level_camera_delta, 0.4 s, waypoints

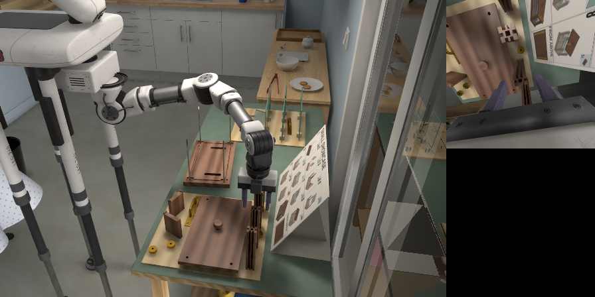R 91 776 873, -1 100 0, 98 0 -19, 58. Base. Camera 965, -1 55 84, 100 1 0

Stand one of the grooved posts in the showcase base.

R499541499501501500500 B500500500
